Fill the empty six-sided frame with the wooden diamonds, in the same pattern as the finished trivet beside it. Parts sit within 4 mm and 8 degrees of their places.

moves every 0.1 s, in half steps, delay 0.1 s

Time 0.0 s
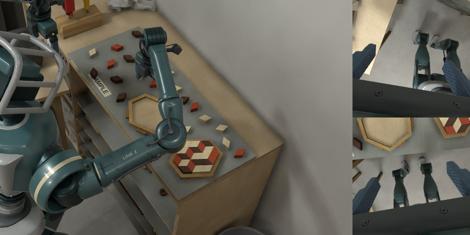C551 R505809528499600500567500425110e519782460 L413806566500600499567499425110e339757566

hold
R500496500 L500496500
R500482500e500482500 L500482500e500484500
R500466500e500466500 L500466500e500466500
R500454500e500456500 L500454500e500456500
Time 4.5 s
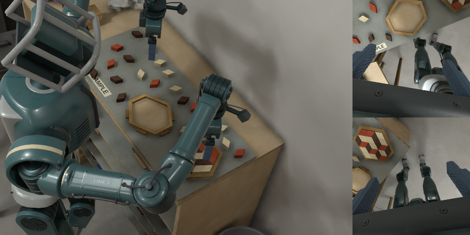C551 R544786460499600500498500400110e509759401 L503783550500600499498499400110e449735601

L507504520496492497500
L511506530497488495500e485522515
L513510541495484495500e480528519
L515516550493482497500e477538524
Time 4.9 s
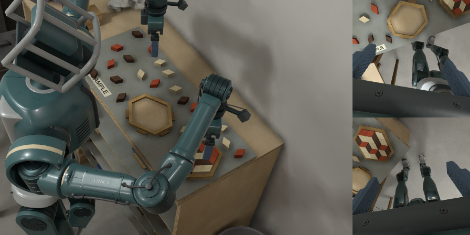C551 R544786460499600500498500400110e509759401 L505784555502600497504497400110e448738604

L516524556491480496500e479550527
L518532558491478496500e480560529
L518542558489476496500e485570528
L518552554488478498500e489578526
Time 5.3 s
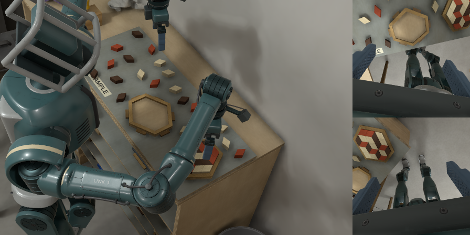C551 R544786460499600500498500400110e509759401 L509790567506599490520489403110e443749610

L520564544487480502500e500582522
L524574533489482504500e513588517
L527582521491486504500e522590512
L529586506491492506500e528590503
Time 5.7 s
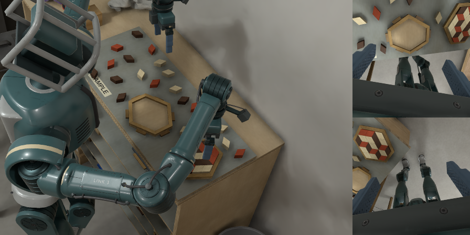C551 R544786460500600500498500400110e509759401 L514805575506598481534480408110e443767615

L533586486493496507500e545584496
L536586470497500507500e555580488
L543580455501506506500e567574480
L541574445503510505500e568564474
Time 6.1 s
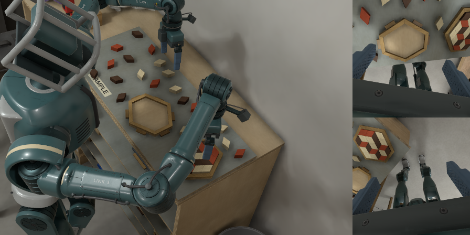C551 R544786460500600500498500400110e509759401 L521824571501597477536478409110e452786614

L540564438506512503500e569550470
L539556434508514501500e572540465
L537546432512516500500e572528463
L535536435514518499500e569522460
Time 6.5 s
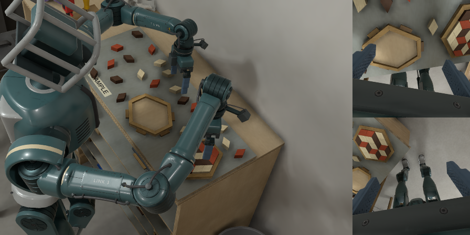C551 R544786460500600500498500400110e509759401 L530837557497598482527484405110e467798607

L531528441515516497500e562512461
L526520448513514496500e553504465
L523514455513514496500e544502470
L519510465511512496500e535500474
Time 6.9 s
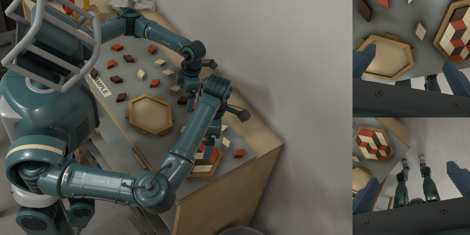C551 R544786460499600500498500400110e509759401 L536842544497600494515494401110e481801599

L515506474509508496500e526496480
L509504483507506497500e516496489
L504502491
hold
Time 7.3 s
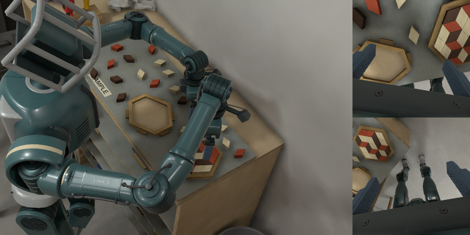C551 R544786460499600500498500400110e509759401 L539844539499600500508500400110e488800594

L500500500500500498500
L500500500
hold
L500500500500500500487
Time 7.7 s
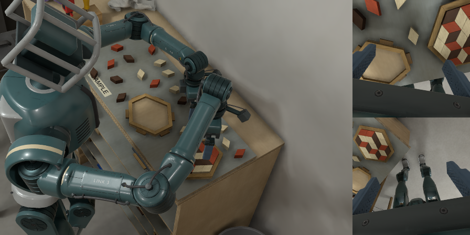C551 R544786460499600500498500400110e509759401 L539844539500600500508500400110e488800594

hold
L500500500498500502460
L500500500498500502460
L500500500500500500465
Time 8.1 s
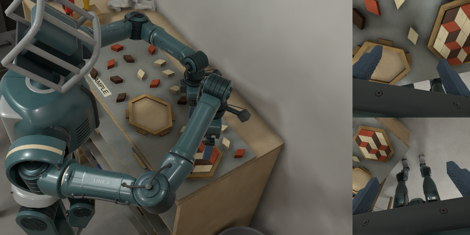C551 R544786460499600500498500400110e509759401 L539844539500600499508499400086e488800594

hold
hold
hold
hold
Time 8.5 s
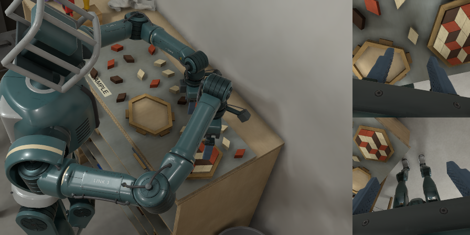C551 R544786460499600500498500400110e509759401 L539844539500600500508500400056e488800594

hold
L500506500500500500485
L500526500
L500550500
L500574500
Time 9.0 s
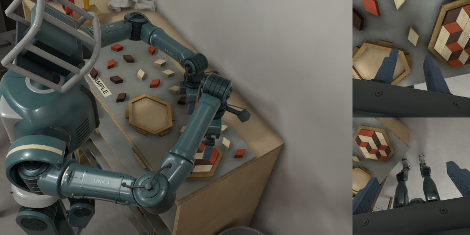C551 R544786460499600500498500400110e509759401 L539847539500600500508500400040e488801594

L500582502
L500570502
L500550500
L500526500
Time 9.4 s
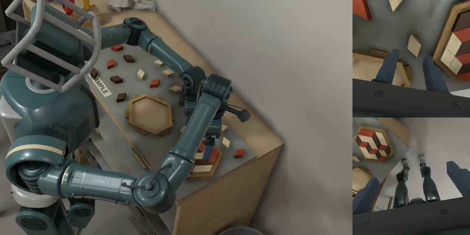C551 R544786460499600500498500400110e509759401 L539863539500600500508500400041e486807593

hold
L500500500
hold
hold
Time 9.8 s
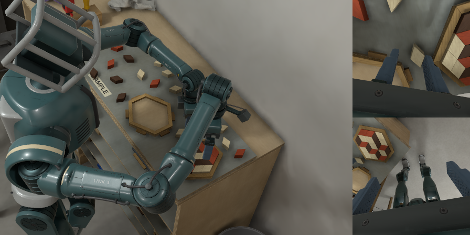C551 R544786460499600500498500400110e509759401 L539865539500600499508499400041e485808593

hold
hold
L490504490
L476508475
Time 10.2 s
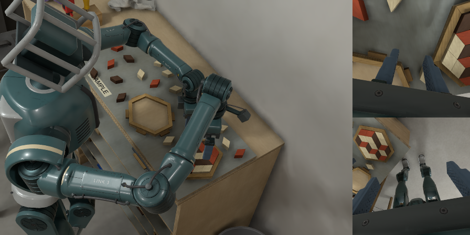C551 R544786460499600500498500400110e509759401 L539865539500600499508499400041e485808593

L458512455
L447512445502498500500
L457512457
L476510475500500500500
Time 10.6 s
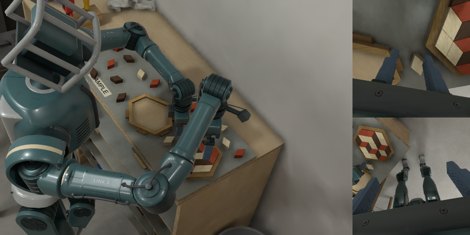C551 R544786460499600500498500400110e509759401 L529868529500600500509500400041e485810591

L492506490
L496502497
hold
hold
hold
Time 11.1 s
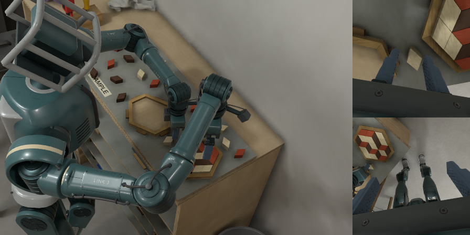C551 R544786460499600500498500400110e509759401 L527868527500600500509500400041e485812590

L496500497
L491498492500502500500
L484498487
L480498486500504500500
L484500489
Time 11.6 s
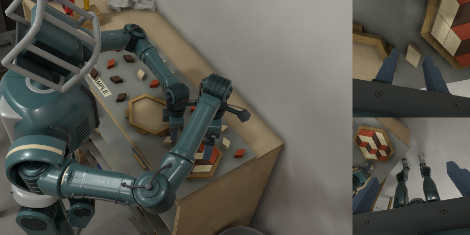C551 R544786460499600500498500400110e509759401 L526868526500600500508500400041e485812590

L491502494
L496502497
hold
hold
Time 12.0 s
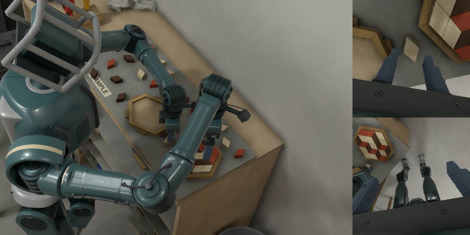C551 R544786460499600500498500400110e509759401 L523868524500600500507500400041e485813590

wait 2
L502522500500502500500
L502540502
L502540502500502500500
L500526500
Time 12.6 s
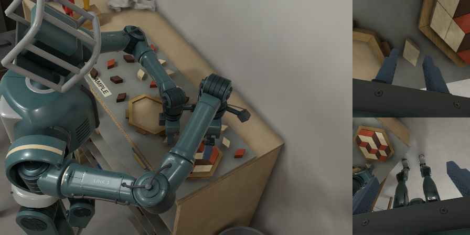C551 R544786460499600500498500400110e509759401 L523873524500600500506500400041e485814589

L500514500
L500506500500500500481
hold
hold
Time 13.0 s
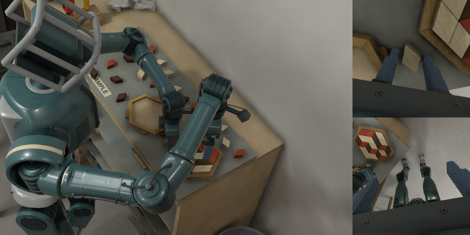C551 R544786460499600500498500400110e509759401 L523876524500600500505500400038e484815589

hold
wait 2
L500498500500500500495
L500486500
L500470500
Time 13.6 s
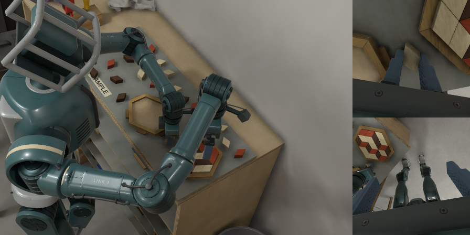C551 R544786460499600500498500400110e509759401 L523876524500600500505500400026e484815589

L500458502500498500500
L495454503500494500500
L484466511500476500500
L472482519500456500500
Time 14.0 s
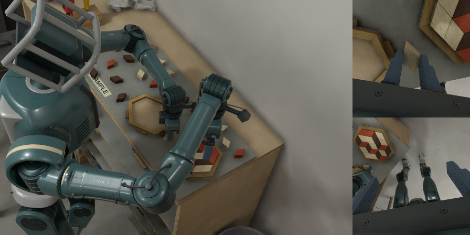C551 R544786460499600500498500400110e509759401 L523868525500600500507500400026e485812590

L460494529500440500500
L455498532500430500500
L453502534500428500500
L453500534502428500500
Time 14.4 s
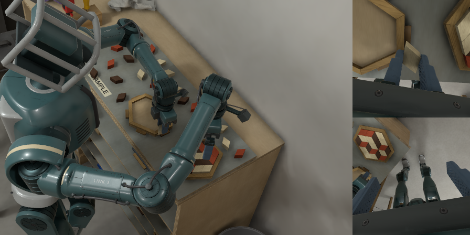C551 R544786460499600500498500400110e509759401 L515866530500600500548500412026e478811597

L451500535502426500500
L453500536500426500500
L453502536500426500500
L453504534500428500500
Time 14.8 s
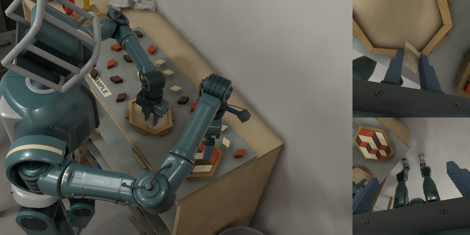C551 R544786460499600500498500400110e509759401 L505866538500600500587500450026e467808604

L456506530500432500500
L462506528500442500500
L474504520502460500500
L486504510502480500500
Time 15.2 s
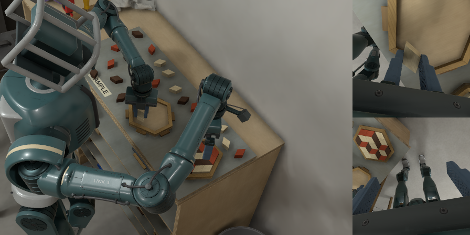C551 R544786460499600500498500400110e509759401 L495867545500600500600500498026e458801610

L495502503500492500500
hold
hold
L500500500500500500500
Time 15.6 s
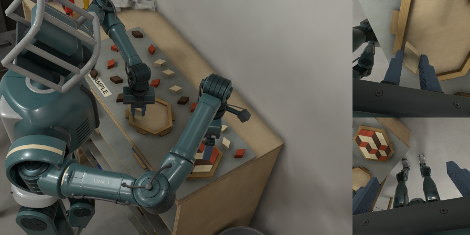C551 R544786460499600500498500400110e509759401 L493867546500600500600500508026e456800610

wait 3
L498506502
L497512504
L498520502
L500524500
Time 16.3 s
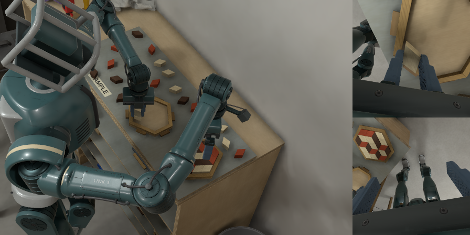C551 R544786460499600500498500400110e509759401 L493869546500600500600500508026e456800610

L500524500
L498522500
L496514497
L494504497
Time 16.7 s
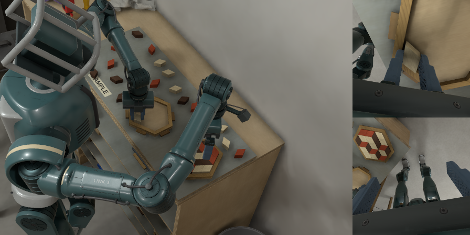C551 R544786460499600500498500400110e509759401 L493874546499600500600501508026e455802610

hold
L498500500
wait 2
L500500500500500500515
L500500500500500500508
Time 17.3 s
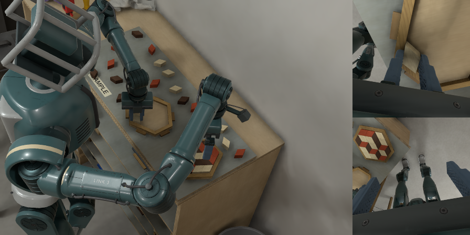C551 R544786460499600500498500400110e509759401 L492874546500600500600500508026e455802610

hold
hold
L500494500
L500486500
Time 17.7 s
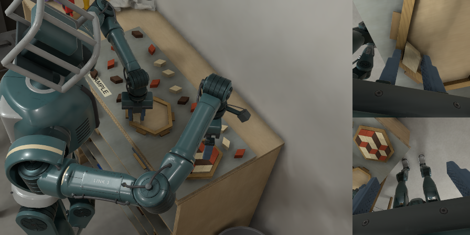C551 R544786460499600500498500400110e509759401 L492874546500600500600500508034e455802610

L500476500500502498500
L500468502
L501470525500504500503
L501482557500508500500
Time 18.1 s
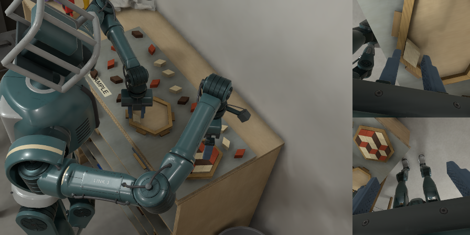C551 R544786460499600500498500400110e509759401 L492870546501600500600499507034e455800611

L504490586500514500500
L503496604500518502500
L504498617500520500503
L504498621500520500500
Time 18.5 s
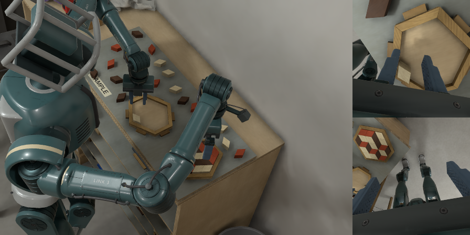C551 R544786460499600500498500400110e509759401 L493867563500600500600500497037e446783615

L504498619500520500500
L504500619500520500500
L503502613500520500500
L503504602500518500500
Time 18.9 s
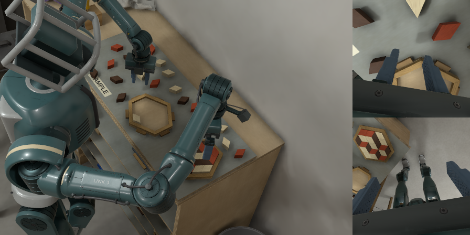C551 R544786460499600500498500400110e508759401 L494867589500600500598500483040e439766615

L503504580500514500500
L503502547502510500500
L502502523
hold
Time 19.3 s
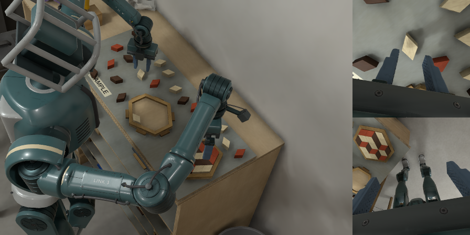C551 R544786460499600500498500400110e508759401 L495868606500600500596500472040e438763614

hold
hold
hold
hold
L498522502500504500500
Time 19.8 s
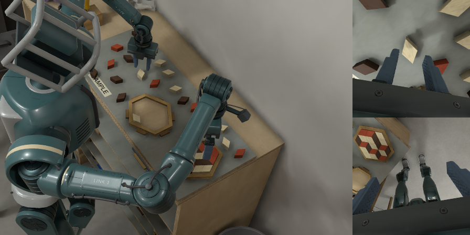C551 R544786460499600500498500400110e509759401 L495868607500600500596500472040e438764614

L498542502500508500500
L498542502500506500500
L500528500500504500500
L500514500
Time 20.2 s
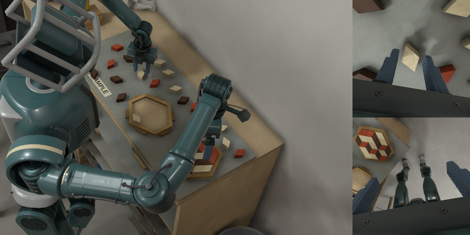C551 R544786460499600500498500400110e509759401 L494876607500600500595500468040e440768615

L500506500500500500481
hold
hold
hold
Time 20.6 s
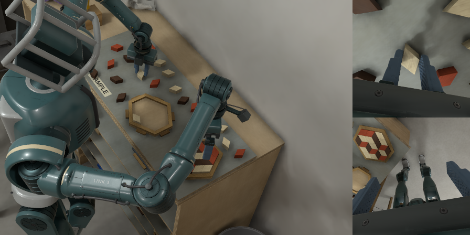C551 R544786460499600500498500400110e509759401 L494877607500600500595500468026e440769615

L500496500
L500484500
L500470500
L498456498
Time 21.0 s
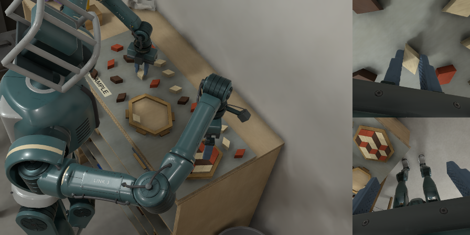C551 R544786460499600500498500400110e509759401 L494875607500600500595500468026e440768615

L500452488500498500500
L500464457500490500500
L496482422500482500500
L495496395500478500500
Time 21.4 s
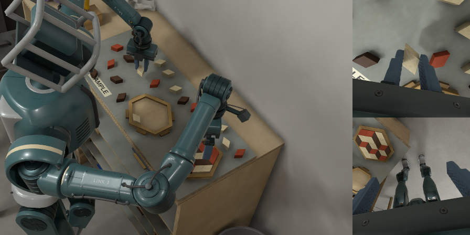C551 R544786460499600500498500400110e509759401 L494866601500600500596500473026e437762614

L496502381498474500500
L497504375498472500500
L497504375500472500500
L496506383500472500500
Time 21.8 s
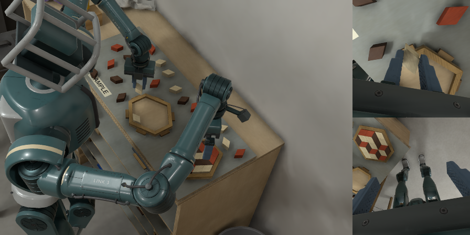C551 R544786460499600500498500400110e509759401 L493866575500600500600500491026e441770615

L496508400498476500500
L497506430498484500500
L500504465500492500500
L501502486
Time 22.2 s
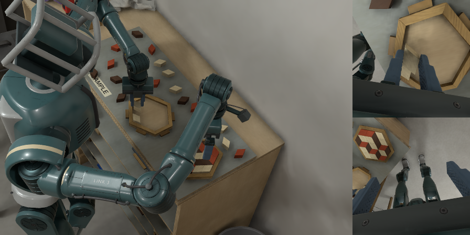C551 R544786460499600500498500400110e509759401 L492867556500600500600500506026e448788614

L499502496
hold
hold
L500500500
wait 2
L500506500
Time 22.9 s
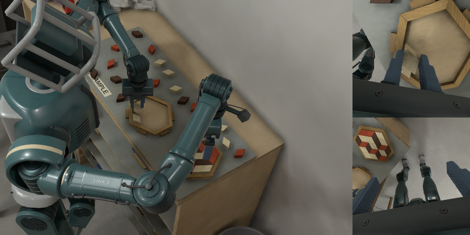C551 R544786460499600500498500400110e509759401 L492867555500600500600500507026e449790614

L500512500
L500520500
L500524500
L500524498
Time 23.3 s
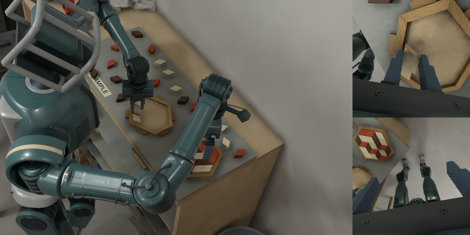C551 R544786460499600500498500400110e509759401 L492870555500600500600500507026e449791614

L498522500
L496514497
L495504495500498500500
L495500495
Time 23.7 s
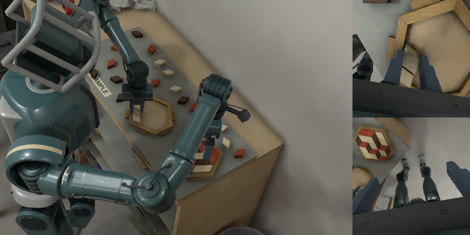C551 R544786460499600500498500400110e509759401 L492874555500600500600500507026e450794613

hold
hold
hold
L500500500500500500514
L500500500500500500508
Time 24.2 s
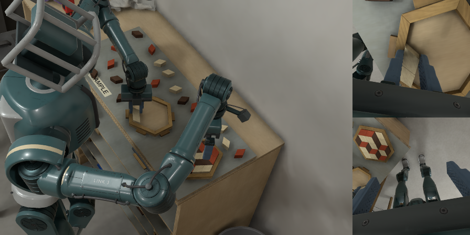C551 R544786460499600500498500400110e509759401 L491874555500600500600500508026e450794613

hold
hold
L500496500
L500486500
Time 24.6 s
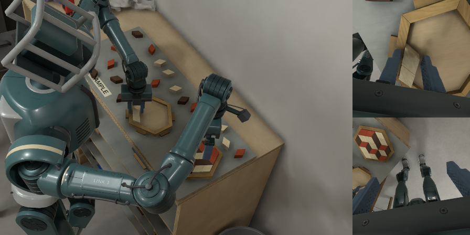C551 R544786460499600500498500400110e509759401 L491874555500600500600500508034e450794613

L500476502500502500500
L497468504
L485474517500510500500
L465486546500522500500
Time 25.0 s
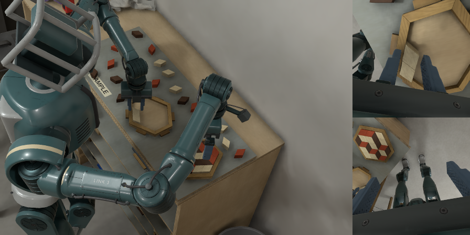C551 R544786460499600500498500400110e509759401 L491870555500600500600500507034e449791614

L447496567500530502500
L439502578500534500500e456382496
L449504566500530500500
L470502541500520500500
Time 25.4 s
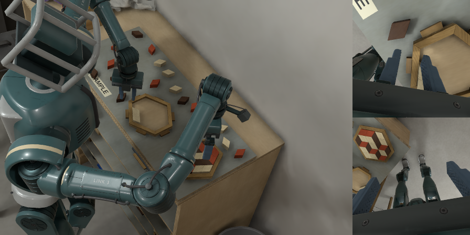C551 R544786460499600500498500400110e509759401 L481868568500600500599500487034e441769615

L484502519
hold
hold
L500500502
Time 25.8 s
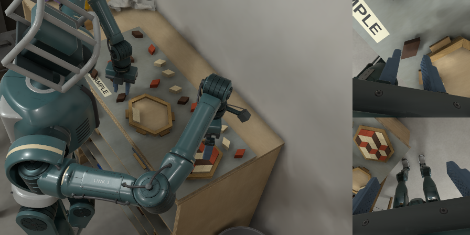C551 R544786460499600500498500400110e509759401 L477869573500600500598500478034e438762614

hold
hold
hold
L498512498502502500500
L496524497
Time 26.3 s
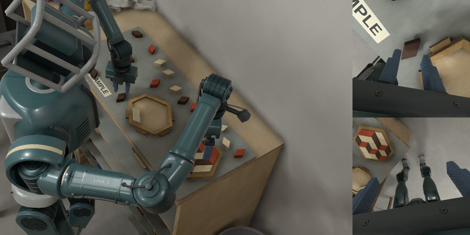C551 R544786460499600500498500400110e509759401 L476869574500600500598500478034e438762614

L498528500
L500526500
L500522500
L500516500
